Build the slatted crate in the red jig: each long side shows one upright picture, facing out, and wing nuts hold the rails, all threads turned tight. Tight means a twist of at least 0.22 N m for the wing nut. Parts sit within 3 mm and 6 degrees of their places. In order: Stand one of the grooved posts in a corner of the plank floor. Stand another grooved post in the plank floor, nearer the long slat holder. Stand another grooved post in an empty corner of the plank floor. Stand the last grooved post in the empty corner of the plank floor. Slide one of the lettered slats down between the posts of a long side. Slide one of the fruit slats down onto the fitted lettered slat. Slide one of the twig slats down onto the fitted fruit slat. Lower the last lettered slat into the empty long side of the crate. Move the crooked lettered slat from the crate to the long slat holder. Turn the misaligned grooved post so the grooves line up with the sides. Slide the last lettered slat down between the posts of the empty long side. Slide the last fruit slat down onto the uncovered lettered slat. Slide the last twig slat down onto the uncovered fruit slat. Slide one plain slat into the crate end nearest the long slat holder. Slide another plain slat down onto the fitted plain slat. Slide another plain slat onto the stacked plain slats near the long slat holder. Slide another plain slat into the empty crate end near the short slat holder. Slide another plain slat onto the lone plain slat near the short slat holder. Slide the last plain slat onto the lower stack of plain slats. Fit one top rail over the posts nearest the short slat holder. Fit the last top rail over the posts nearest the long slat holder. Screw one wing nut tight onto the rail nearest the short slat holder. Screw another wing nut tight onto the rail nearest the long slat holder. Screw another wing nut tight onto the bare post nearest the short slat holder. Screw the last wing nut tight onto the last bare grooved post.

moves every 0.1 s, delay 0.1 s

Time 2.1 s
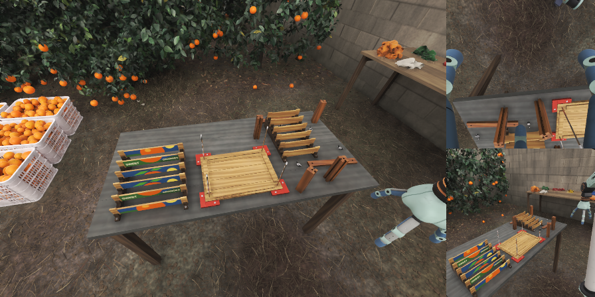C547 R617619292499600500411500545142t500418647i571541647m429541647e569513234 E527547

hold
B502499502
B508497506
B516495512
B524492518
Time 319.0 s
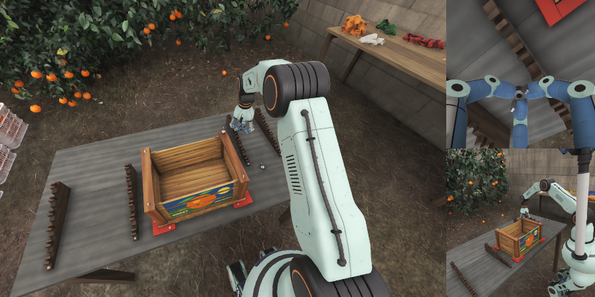C552 R526657402500600499433500574010t500485632i511506632m490506632e539552328 E482552

R500488500500492500500
R499473499500483500500
R497458498500472500500
R493450496500463500500
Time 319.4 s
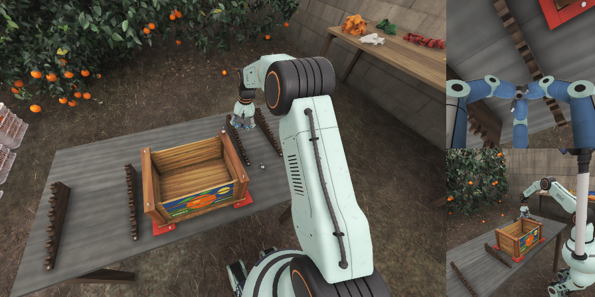C552 R526650402500600499421500561010t500485632i511506632m490506632e539549326 E482552

R481451490500455500500
R468459483500451500500
R456473477500451499500
R449487474500455499500
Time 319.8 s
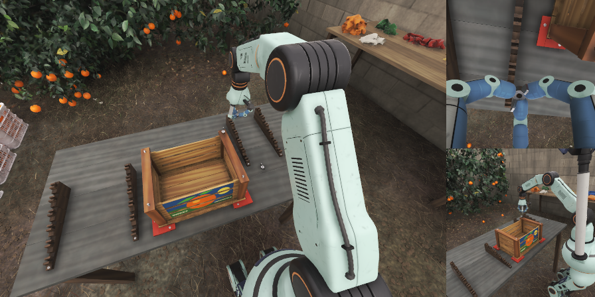C552 R513629395500600500401500488010t500485632i511506632m490506632e534537316 E482552

R445496472499458500500
R445498471499459500500
R445499471500460500500
R445499471500460501500
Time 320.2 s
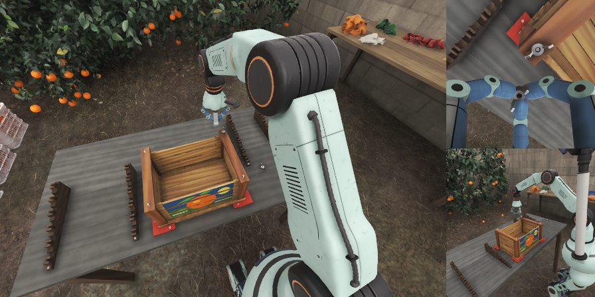C552 R489628382501600500427500432010t500485632i511506632m490506632e525534309 E482552

R446500472499461501500
R445500472499461500500
R445499471500461500500
R445499471500460501500i495495495m505495496
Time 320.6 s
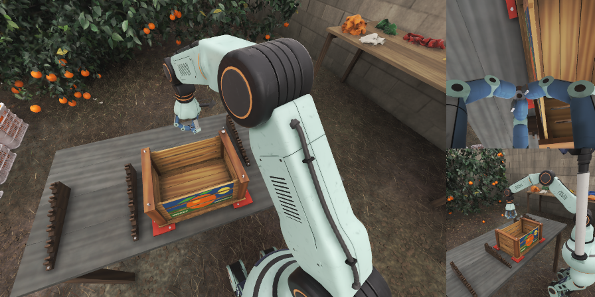C552 R465628369501600499477500403010t500485632i511506632m490506632e515535305 E482552

R445499471500460501500
R445500471500460500500
R446500472499461500500
R449500473499464501500
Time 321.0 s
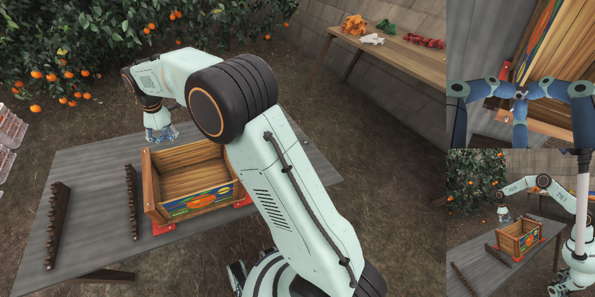C552 R442627357501600499536499407010t500485632i511506632m490505632e503541301 E482552

R459500478500470501500
R471502484500478501500
R484506492500488500500
R493509497500495500500
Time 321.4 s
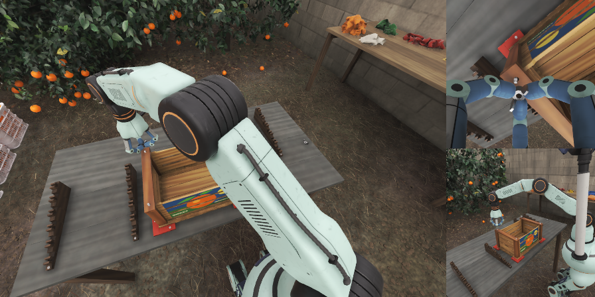C552 R428628350501600500566499425010t500485632i511506632m490505632e495546299 E482552

R499507500
hold
hold
hold
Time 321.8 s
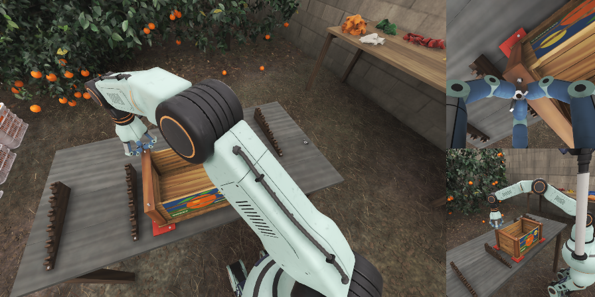C552 R428630350501600499567499425010t500485632i511506632m490505632e495546299 E482552

R500504501500500501500t500506497i496495497
R501508501501501502500
R501509501
R501507501501500501500
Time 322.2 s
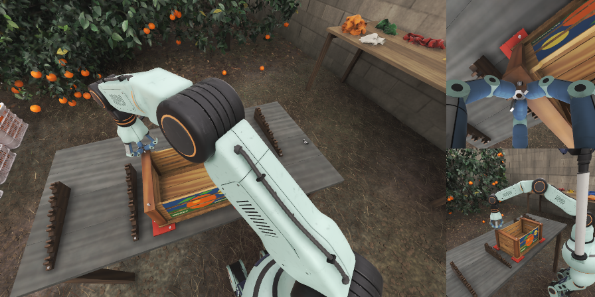C552 R428632350499600500566501425010t500485632i511506632m490505632e495546299 E482552

R500506501
R500505500
hold
hold
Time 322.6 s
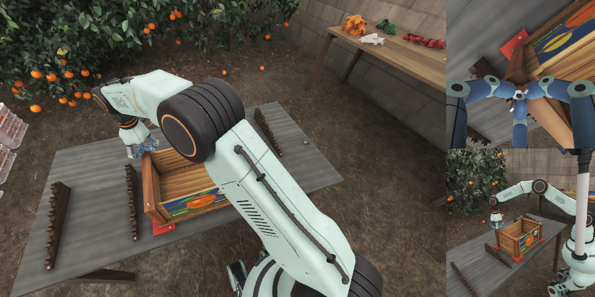C552 R428635350498600501566502425010t500485632i511506632m490505632e495546300 E482552

hold
hold
R500500501500523500500
R500500500500547500500
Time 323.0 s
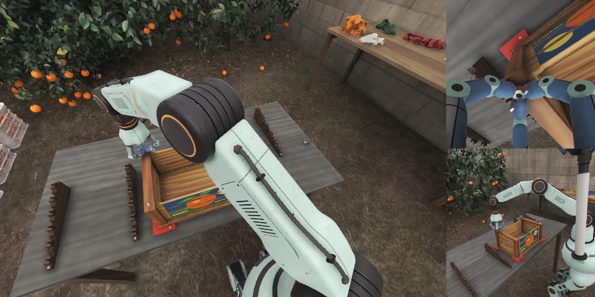C552 R428635350499600501563502422010t500485632i511506632m490505632e495546300 E482552

R500500500500556500500
R500500500500556500500
R499500500499557500500t500507496
R499500500499556500500
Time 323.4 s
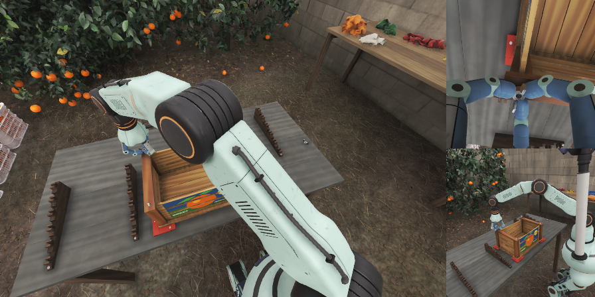C552 R428635350500600502486502401010t500485632i511504632m490507632e495547299 E482552

R500500500500557500500
R500500500500557500500
R500500500500556500500
R500500501500556500500t500506496i495498497m505493496
